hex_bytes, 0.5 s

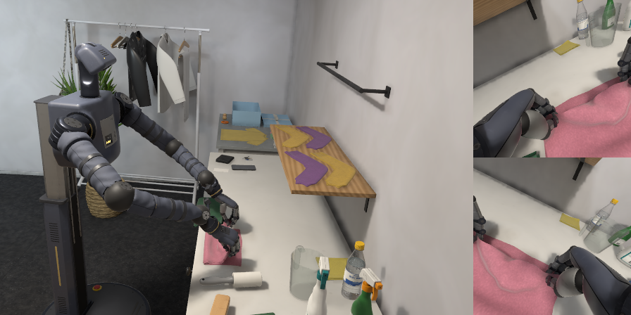R 22 886 1341, 3 97 26, 100 -3 1, 0, tips 16 44 122, 21 57 126, 4 55 125, -12 56 120, -27 53 109. L 21 886 1536, 3 97 -26, -100 3 0, 0, tips 17 -46 121, 21 -58 126, 4 -54 124, -12 -56 120, -27 -53 108. Base. Camera 1042, 2 35 94, 100 -6 0

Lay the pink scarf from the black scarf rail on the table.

7C79268CD8FB7FB857FFF8008008008008008008008008008008008008008008007CA6DC8CE7027FA7C4FE7800800800800800800800800800800800800800800800800800800
